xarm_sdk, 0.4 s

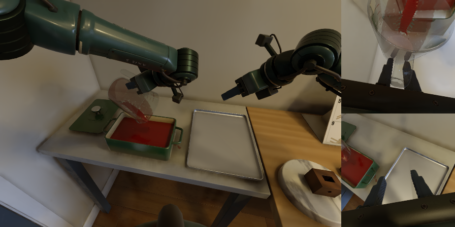R 508 -192 1019, 56 32 -76, 50 -86 0, 53. L 546 119 1032, 50 72 -48, -83 56 -2, 22. Base. Head 0 40. Camera 114 0 1268, 77 0 -64, 0 -100 0
right.set_servo_cartesian([507.8, -192.0, 1019.4, 179.8, -40.2, 30.5])
right.set_gripper_position(406)
left.set_servo_cartesian([546.5, 118.6, 1031.8, -178.0, 61.2, -122.4])
left.set_gripper_position(169)
base.move(0.0, 0.0, 0.0)
head.move(0.0, 39.9)

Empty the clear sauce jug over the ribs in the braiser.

right.set_servo_cartesian([507.5, -191.8, 1019.6, 179.8, -40.2, 30.5])
left.set_servo_cartesian([546.2, 118.3, 1032.3, -177.9, 61.3, -122.4])
left.set_gripper_position(8)
base.move(-0.2, 0.0, 0.0)
